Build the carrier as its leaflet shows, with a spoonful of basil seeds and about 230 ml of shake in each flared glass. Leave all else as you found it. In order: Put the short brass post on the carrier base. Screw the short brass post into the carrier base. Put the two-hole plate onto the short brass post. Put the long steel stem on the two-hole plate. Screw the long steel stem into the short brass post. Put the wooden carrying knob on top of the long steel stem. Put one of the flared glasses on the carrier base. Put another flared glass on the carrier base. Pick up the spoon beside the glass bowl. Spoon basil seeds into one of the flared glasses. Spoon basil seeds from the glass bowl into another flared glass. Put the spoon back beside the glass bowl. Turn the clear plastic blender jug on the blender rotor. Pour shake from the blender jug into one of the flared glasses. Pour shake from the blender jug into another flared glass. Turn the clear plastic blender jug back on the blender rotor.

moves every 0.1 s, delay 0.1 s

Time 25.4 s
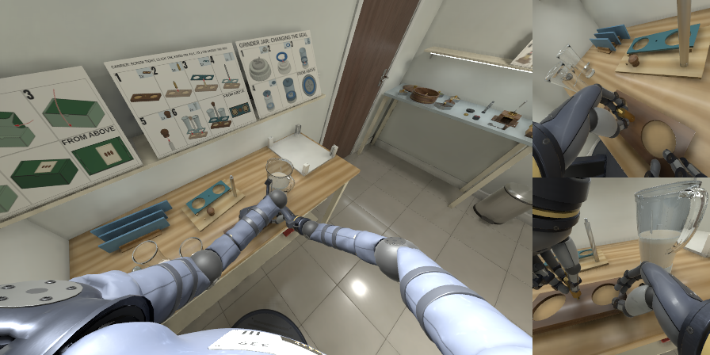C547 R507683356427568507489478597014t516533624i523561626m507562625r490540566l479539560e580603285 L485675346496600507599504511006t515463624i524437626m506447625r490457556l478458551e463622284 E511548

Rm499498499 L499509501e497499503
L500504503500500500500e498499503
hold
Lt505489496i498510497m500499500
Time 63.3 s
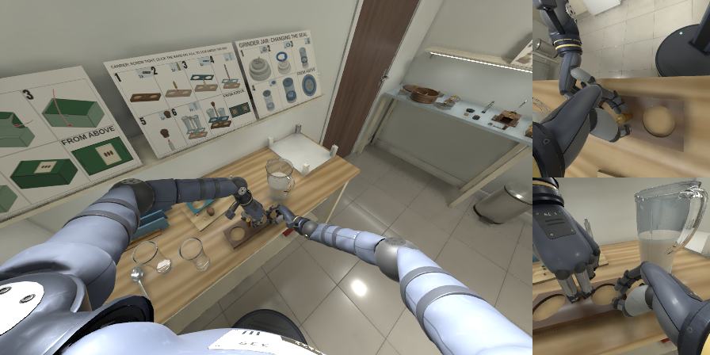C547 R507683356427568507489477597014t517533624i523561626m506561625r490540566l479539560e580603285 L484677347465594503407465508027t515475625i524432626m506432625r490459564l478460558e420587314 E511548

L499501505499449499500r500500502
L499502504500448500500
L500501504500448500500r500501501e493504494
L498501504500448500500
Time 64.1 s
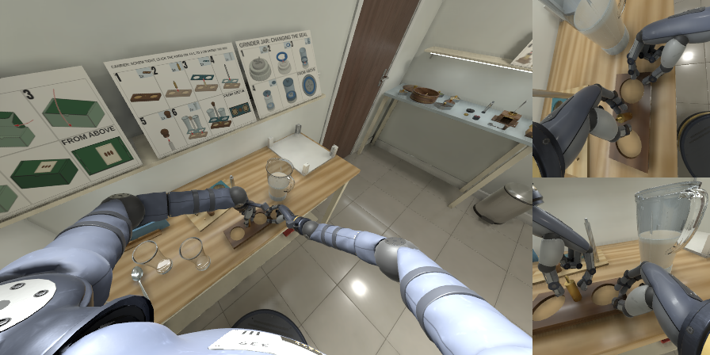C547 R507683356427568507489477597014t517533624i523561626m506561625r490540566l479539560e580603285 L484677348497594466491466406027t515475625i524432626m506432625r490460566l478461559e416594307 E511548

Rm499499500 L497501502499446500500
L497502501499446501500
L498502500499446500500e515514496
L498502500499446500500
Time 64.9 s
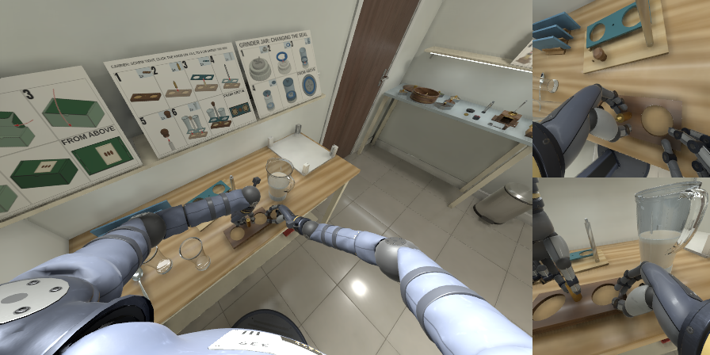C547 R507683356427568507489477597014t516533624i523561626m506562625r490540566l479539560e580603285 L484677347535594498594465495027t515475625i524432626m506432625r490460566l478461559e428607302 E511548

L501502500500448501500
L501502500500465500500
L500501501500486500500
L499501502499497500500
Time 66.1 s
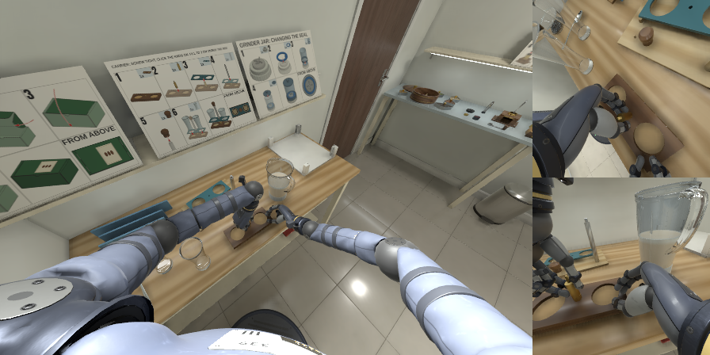C547 R507683356427568507489477597014t517533624i523561626m506562625r490540566l479539560e580603285 L484677347530594515584466543015t515468625i524439625m507437626r490460566l478461559e433611299 E511548

L500502504500518500500t501486495i499506498m499509496e493494505
L500501505500539499500t501485495i499506498m500510496r500500497e485489507
L500501506500551499500t501484495i499507498m500511496r500500497l501500498e482487507
Rt487490500 L500501506500554500500t500486496m500510496l500500498e482486507
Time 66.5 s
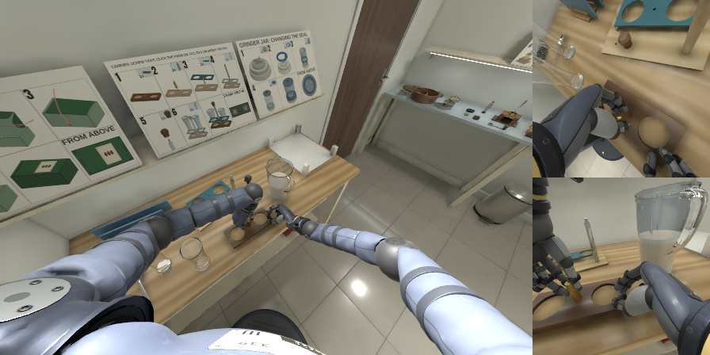C547 R507683356427568507489477597014t517533624i523561626m506562625r490540566l479539560e580603285 L484677347534594499594466499013t516466624i524439625m506438626r490460562l479460556e429607302 E511548

L501501506501554500500t500485495m500511495r500500497l500500498e481485507
Rm499498499 L502501505501554499500r500500497l500500498e481485506
L503501505500554499500t500486495i499505498m500510496l500499498e483485506
Rm499498500 L503501505500553500500r500499498l500499498e485485506
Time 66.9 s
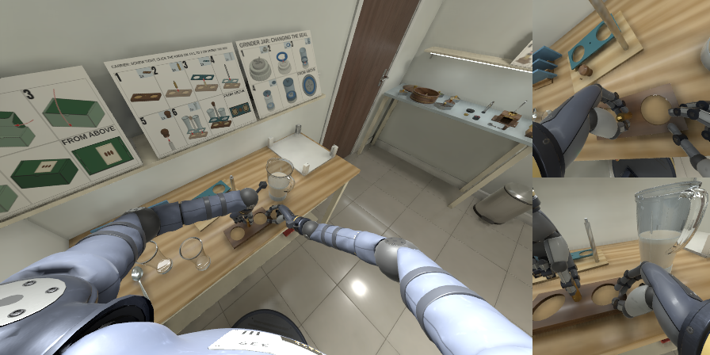C547 R507683356427568507489477597014t516533624i523561626m506562625r490540566l479539560e580603285 L484677348523594475564466431013t515467624i524440625m506438626r490460559l479460553e421600305 E511548

L503501504500553500500t500488496i499504499m500509496l500499498e486485505
L504501503500554499500t500486495r500499499e488485505
L504501503500554499500t500489497m500508497r500499499l500499499e490485506
L504501502500553499500t500488496l500499499e493485507
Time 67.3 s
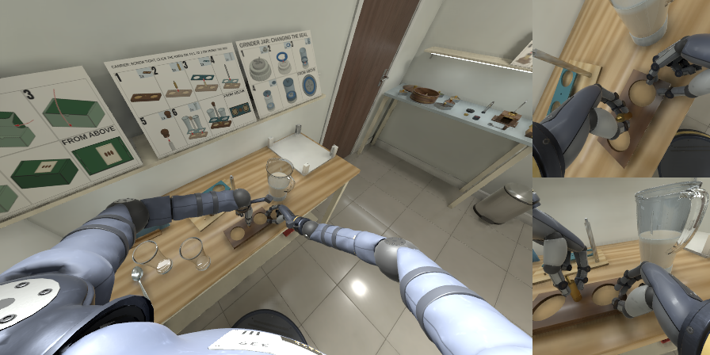C547 R507683356427568507489477597014t516532624i523561626m506561625r490540566l479539560e580603285 L484677348495594467486466407013t515467624i524440625m506438626r490459557l478459551e416594307 E511548

L504501501499553500500r499499499
Rt488491501 L503501501499554500500t501485495m500509496r499499499
L503501500500553500500t500488497i499503499m500508497
L502501500500552499500t500487496r500498499
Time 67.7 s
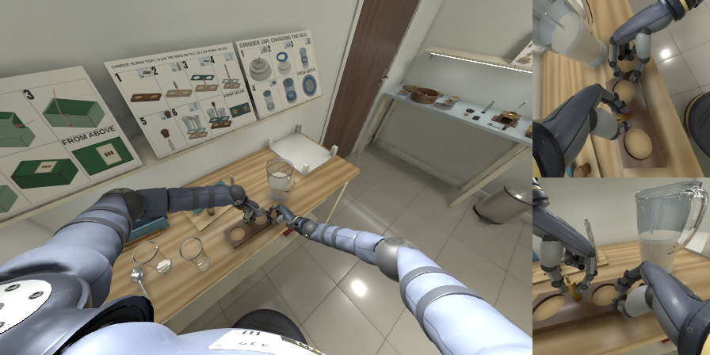C547 R507683356427568507489477597014t516532624i523561626m506561625r490540566l479539560e580603285 L484677347472594480424466445013t515468624i524440625m506438626r490458556l478458551e416589311 E511548

L502501500500551500500
Rm500498500 L501501500500551500500m500507497
L501501499499552500500t501485495i499504498m500508496
Rt488491501 L500501499499553500500t500484495i499505498e514497508
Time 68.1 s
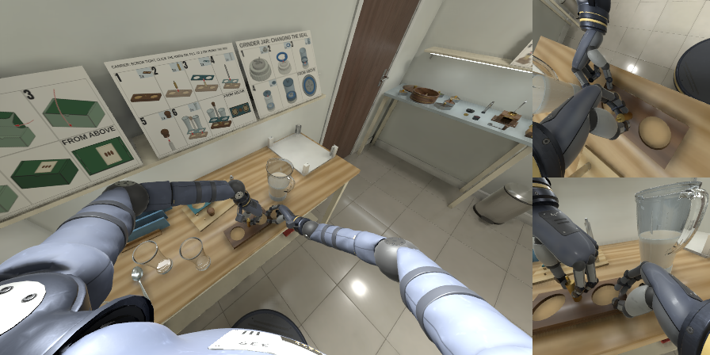C547 R507683356427568507489477597014t516533624i523561626m506561625r490540566l479539560e580603285 L484677347466594502406466504013t515467624i523440625m506439626r490457556l478458551e420587314 E511548

L500501500500540500500t500492498i500502499m500504498
L500501501500519500500t499500500i500500501m500500501
Lt499502500i500498500m500498500
L500501502t499503500i500497500m500496500
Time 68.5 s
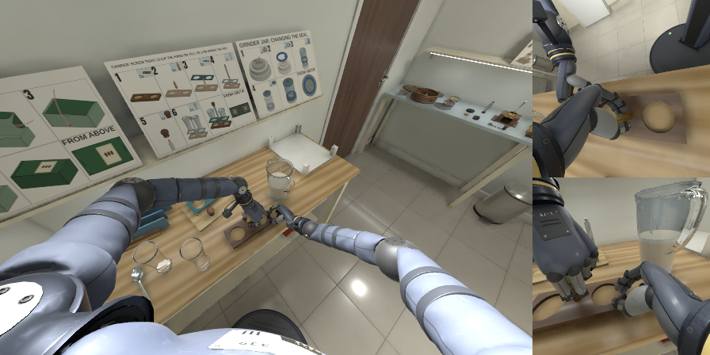C547 R507683356427568507489477597014t517533624i523561626m506562625r490540566l479539560e580603285 L485677347470594514413467537016t516470625i524439625m506438626r490457556l478458551e422586315 E511548

L500501502499500501500t499503500i500496500m500495500
Lt499505499i500495500m500494500r500502502l500501502
L499502502t500504500r500501504l500501503
Rm499497500 Lt500502500i500497501r500502507l501502506
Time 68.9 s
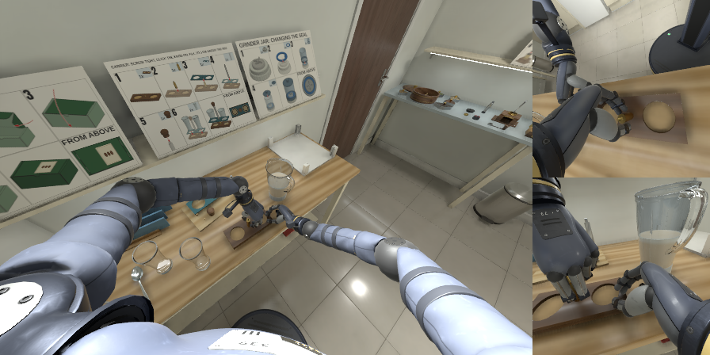C547 R507683356427568507489477597014t517533624i523561626m506562625r490540566l479539560e580603285 L484677347469594514414466537026t515474624i524434625m506432626r490458558l478459552e422586315 E511548

Ll500501504
Lr500501503
L500502503500485500500r500500502l500500502
L500501504500463500500r500500502
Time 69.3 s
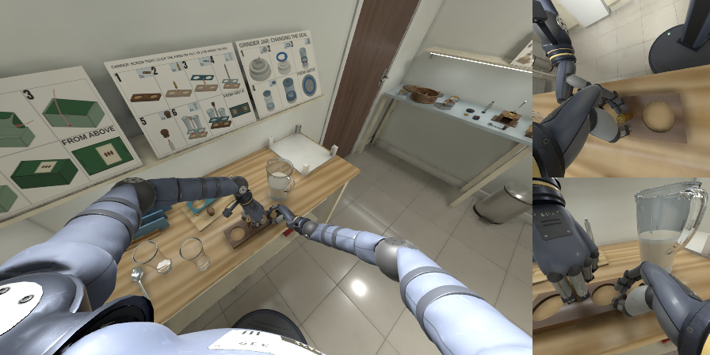C547 R507683356427568507489477597014t517532624i523561626m506561625r490540566l479539560e580603285 L484677347468594511411466530027t515474625i524432626m506432626r490459563l478460557e422586315 E511548

L500501505499450500500
L500501505499447500500r500500502l501500502e487514486
L499501505500446500500e487519482
L498502504500446500500
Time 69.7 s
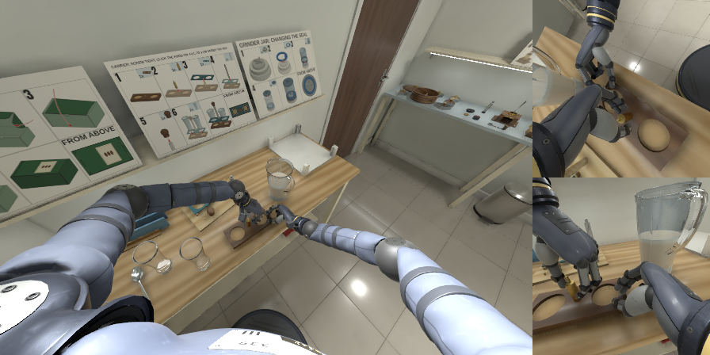C547 R507683356427568507489477597014t516532624i523561626m506561625r490540566l479539560e580603285 L484677347469594485415465460027t515474625i524432626m506432626r490459565l479460559e416591310 E511548

Rm500498500 L498501505500446500500r500501501l500501501
L498502504500445500500
L498502503500445500500
L498501502499445500500e505514492
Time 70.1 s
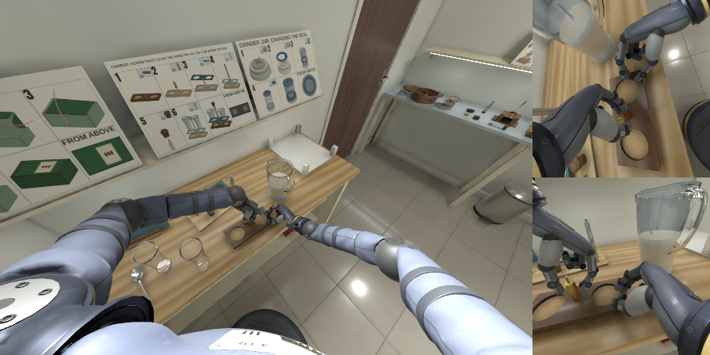C547 R507683356427568507489477597014t517533624i523561626m507561625r490540566l479539560e580603285 L484677348489594468471466411027t515474625i524432626m506432626r490460566l478461560e415597304 E511548

L497501502499444500500
L497502502500444500500
L498502501500444500500e515516493
L498502500499444500500
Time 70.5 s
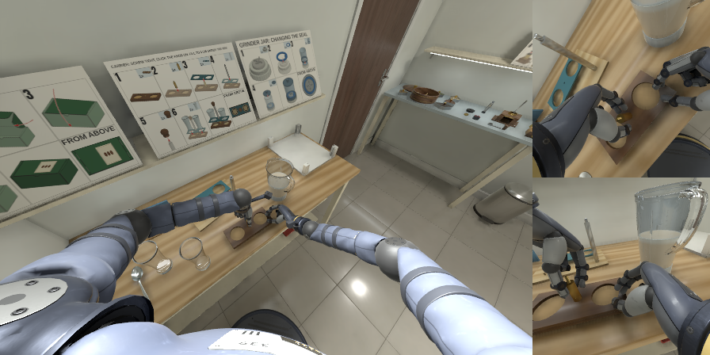C547 R507683356427568507489477597014t517533624i523561626m507561625r490540566l479539560e580603285 L484677348518594471546466418027t515474625i524433626m506432626r490460566l478461560e419603301 E511548

L498502500499455500500
L499502500499476501500
hold
Rm499498500
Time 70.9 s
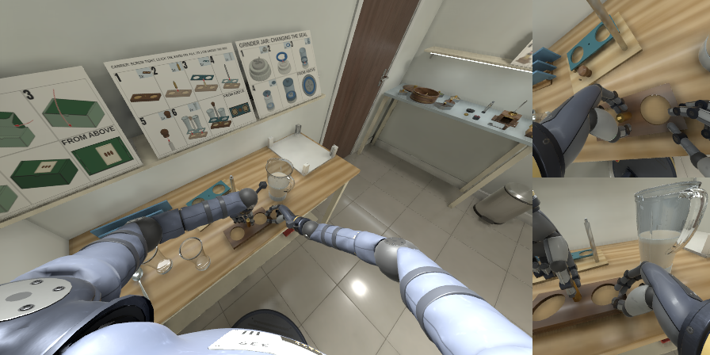C547 R507683356427568507489477597014t517533624i523561626m506561625r490540566l479539560e580603285 L484677347527594480576466445027t515474625i524433626m506432626r490460566l478461560e424607300 E511548

hold
Rm499499499
hold
Rt487490500
Lt500496500i500505500m500504500
Lt500494500i500507500m500506500
Rm499497500 Li500507500
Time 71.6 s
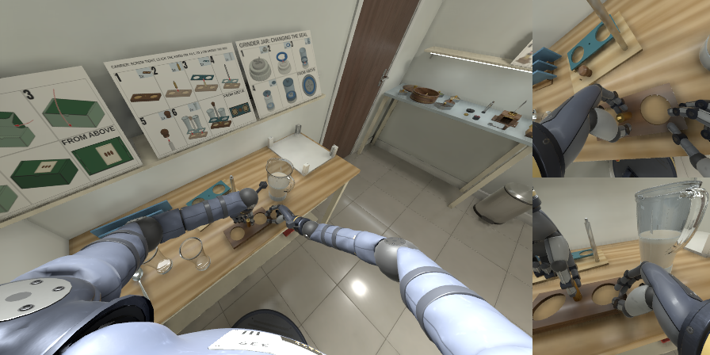C547 R507683356427568507489477597014t517533624i523561626m506562625r490540566l479539560e580603285 L484677347527594480576466445021t515472625i524436626m506435626r490460566l478461560e424607300 E511548

Lt500495500i500507500m500506500
Lt500495500i500504500m500506500
Lt500497500i500502499m500501499
Lt501487496i498508497m500507497r500500499l500499499
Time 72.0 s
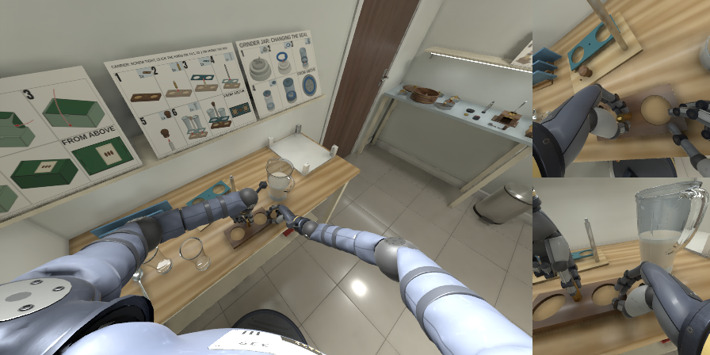C547 R507683356427568507489477597014t516532624i523561626m506561625r490540566l479539560e580603285 L484677347527594480576466444014t515468625i524440626m506438626r490460566l478461560e424607300 E511548

Lt503473489i497515494m499513493r500500497l501500497
L500502502500502500500t504463481i496521491m499520490
L501502503500512499500t504465482r500500497l501499497
L501501503499524499500t504464482m498521490r500500497l501499497e490491505
L502501504499531499500i495518493r500500497
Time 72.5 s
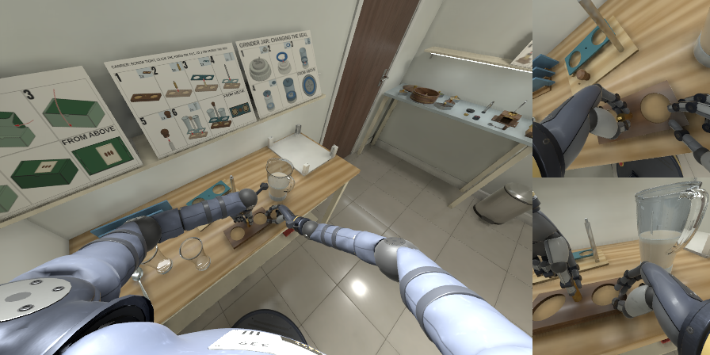C547 R507683356427568507489477597014t516532624i523561626m506561625r490540566l479539560e580603285 L484677348522594474561466428008t515465624i525447624m503438626r490460562l479460556e422605301 E511548

Rt488491501 L502501503499533500500i495516493m498522489r500500497l500500498
Rm500498501 L499501503500533500500i495513494m505517491r500500497l500500498
L499501506500532499500
L500502508500532498500m502518490r500499497l500499498
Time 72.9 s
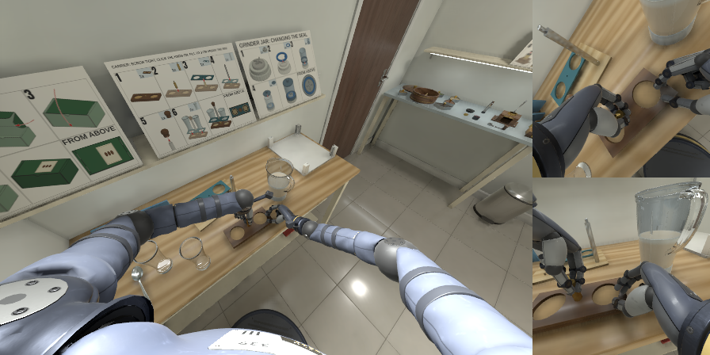C547 R507683357427568508489477597013t516534624i523561626m506562626r490540566l479539560e580603285 L484677347506594466520465408000t521457622i527446625m503440625r490460559l479460553e419602303 E511548

Rt488490501m500497500 L501502509501533498500e491488506
L502502508501533499500
Rt488489501 L503502507500533499500i492517492r499499499l500499499
L505501505500533498500
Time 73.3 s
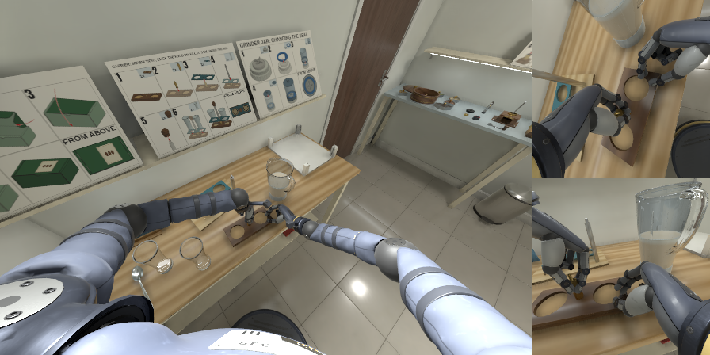C547 R508683356427568508489477597011t515535624i523561626m507560625r490540566l479539560e580603285 L483677347489594467476465409000t524453620i527442626m503441625r490459557l478459552e416597305 E511548

L505501504500533498500
Rt489487502m499499500 L505502504499533498500t496477487i493523491m502519490r500498499
Rm499500500 L506501503499534499500
L507501503500534499500e503490509
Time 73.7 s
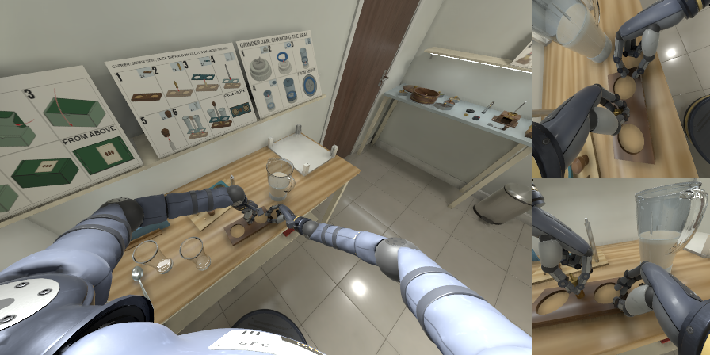C547 R508683356427568508489477597011t515535624i523561626m506560626r490540566l479539560e581603285 L483677348477594474441465428000t524450619i526440627m502443625r490457556l478458551e415594307 E511548

Rt490485501 L508501502500534498500i493525489
Rm499500500 L508501501500534499500
Rt490484501 L509501500499534499500
L510500499499534499500t492479489i489523491m500515491
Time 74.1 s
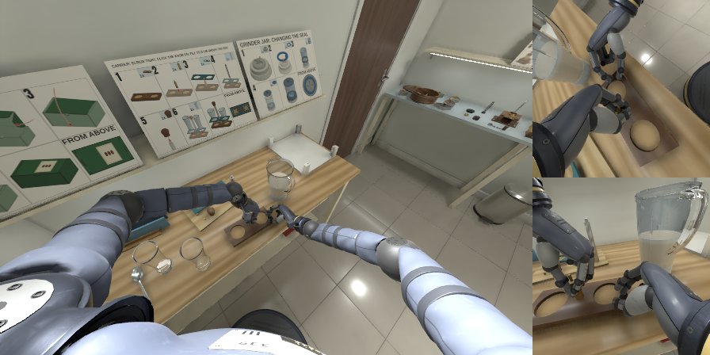C547 R508683356427568507489477597012t516533624i523561626m506559624r490540566l479539560e581603285 L483677348467594489411465469000t531450619i531443626m506452622r490457556l478458551e416590309 E511548

Rt490485501m500502501 L507499499500534499500
Rm500503501 L506499499500534499500
L505499499500533500500t490478488i487524490m499508495
L504499498499533500500
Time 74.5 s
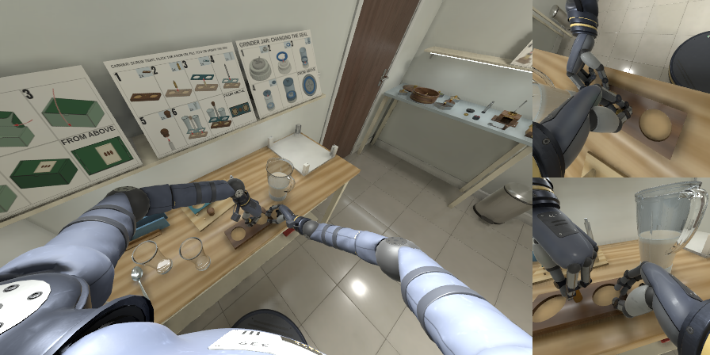C547 R507683356427568507488478597013t516533624i523561626m506559624r490540566l479539560e581603284 L484677348466594504406466508000t532449619i531442627m505457620r490457556l478458551e419590311 E511548

Rm500504502 L503500498499532500500t490478488i488523491
L502500499499522500500t487487494i489520493m500498500r500501502l500500501
Lt486508503i493506497m501485504r500503503l501501504
L500500500t484526506i495494498m502478506r500502508l500501505
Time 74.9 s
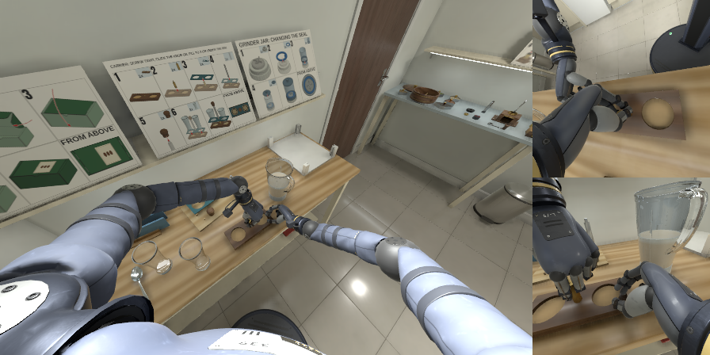C547 R507683356427568507489478597013t517532624i523561626m506560624r490540566l479539560e580603285 L484677347469594513413466537000t533448618i529439628m505458619r490458558l478459552e422590313 E511548

Rm500505503 Lt483530506i496490498m501471506r500501505l500501504
Lt482529504i495492497m501470507
Rt488487502 Lt492513501i496496498m501477504r500500502l500500502
Lt497502500i498499499m500492501r500500502
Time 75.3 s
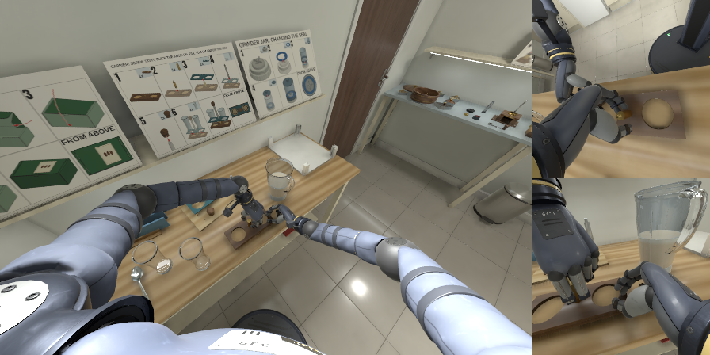C547 R507683356427568507489477597013t517533624i523561626m506560624r490540566l479539560e580603285 L484677347469594513414466537037t514480625i524429625m506427625r490460563l478460557e422590313 E511548

Rm499506503 Lt501496500i499501500m500502500r500500502
Rt488486501 Li500502501m500507500r500500502
Lm500506500l500501501
hold
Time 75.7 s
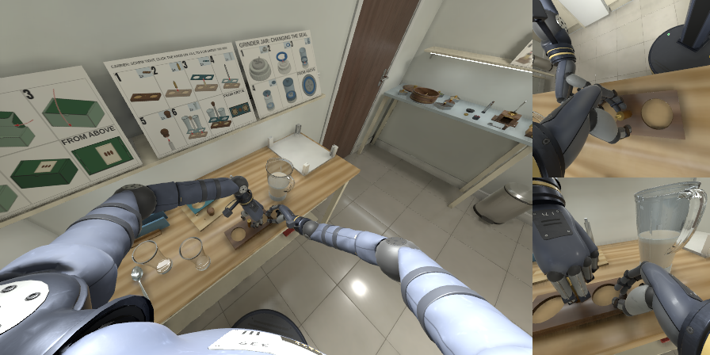C547 R507683356427568507489477597013t516533624i523561626m506561625r490540566l479539560e580603285 L484677347468594513414466537030t515476625i523430626m506431626r490460566l478460559e422590313 E511548

Rt488485501m500506503 Ll501501501
Lt500503500i500497500m500497500
L500499502e499495502
L500495502l500500501
L500488503
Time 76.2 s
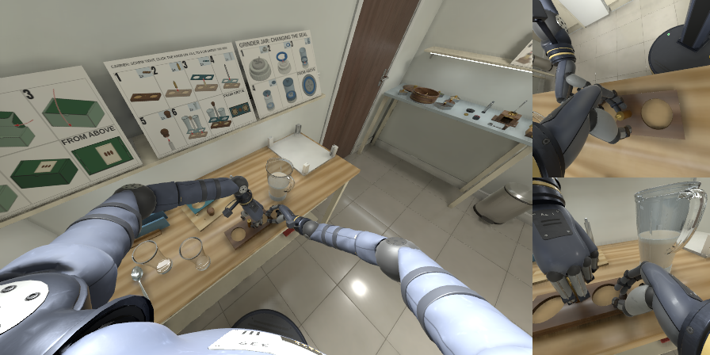C547 R507683356427568507489477597013t516533624i523561626m506561625r490540566l479539560e580603285 L484676347469594513414466537035t515478625i523428626m506428626r490460566l479461559e421588314 E511548

Rm500506503 L499483503
Rt488485501m500507503 L499479503
L499478502
Rt488484501 L500479503
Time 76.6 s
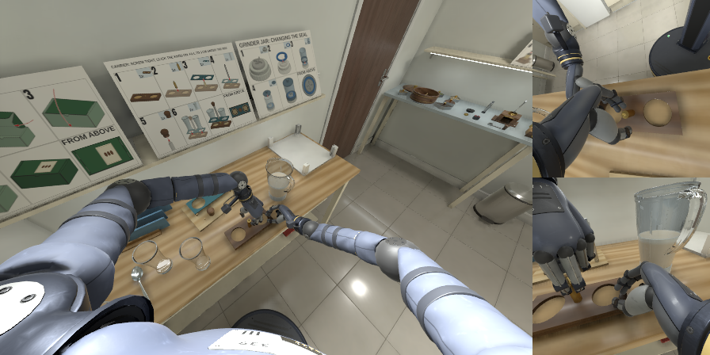C547 R507683356427568507489477597013t517533624i523561626m506561625r490540566l479539560e580603285 L484668347469594513414466537036t514479625i523427626m506428626r490460566l478461560e418584314 E511548

L500482502
Rt488484500 L500488502
Rm500505502 L499493503500500500500
hold
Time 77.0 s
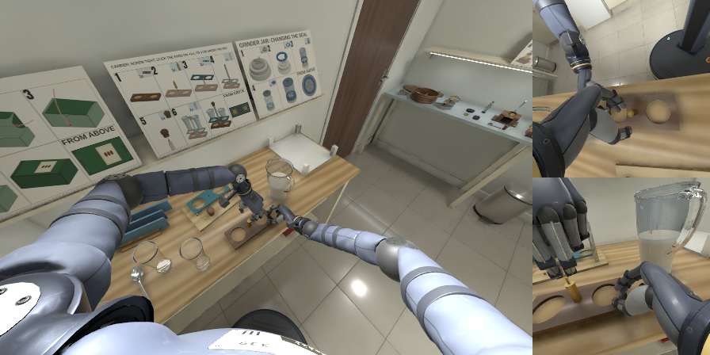C547 R507683356427568507489477597015t516532624i523561626m506562626r490540566l479539560e580603285 L484660347469594514414466537036t514479625i523427626m506428626r490460566l478461560e416582315 E511548

Rm500504502 L500500502
hold
hold
Rt488486502
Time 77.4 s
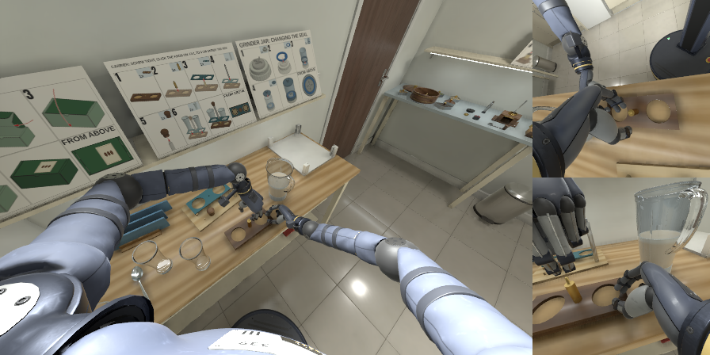C547 R507683356427568508489477597015t516532623i523561626m507563626r490540566l479539560e580603285 L484660347469594514414466537036t514479625i523427626m506428626r490460566l478461560e416581315 E511548

Rm499503502 Lt500503501i500496501m500499500r500500501
Lt500512502i500486502m500491501r500504509l501502503
Lt500524501i499478501m499479502r498490538l502503521
Rt488486501 Lt501528498i498473497m498476501r496464553l498480544
Rm499502501 Lt501522497i498480497m498477499r497436544l491445542
